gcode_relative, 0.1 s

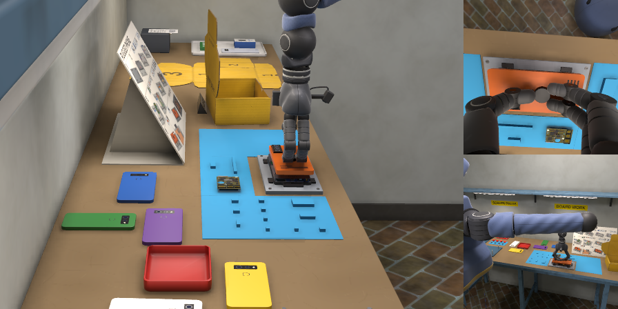R 732 -400 46, 0 0 -100, -28 96 0, 18, tips 0 -20 158, 15 20 160, -15 21 161. Base. Camera 514 1229 622, 20 -92 -33, -97 -22 3

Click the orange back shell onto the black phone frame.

G91 G1 X-0.5 Y0.0 Z-0.7 A0.0 B0.0 C0.0 S3.9
